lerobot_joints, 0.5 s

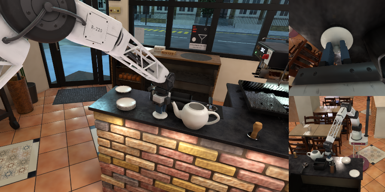R joints 19 28 17 80 0 56 -87, 941 -320 44, 0 0 -100, 93 -37 0, 19. Camera 143 -482 543, 85 28 -46, 33 -94 4
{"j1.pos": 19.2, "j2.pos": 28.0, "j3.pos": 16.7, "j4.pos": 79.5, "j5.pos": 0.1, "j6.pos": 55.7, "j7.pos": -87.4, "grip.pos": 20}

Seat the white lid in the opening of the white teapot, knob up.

{"j1.pos": 18.5, "j2.pos": 25.2, "j3.pos": 14.5, "j4.pos": 78.6, "j5.pos": 0.0, "j6.pos": 61.5, "j7.pos": -93.2, "grip.pos": 1}
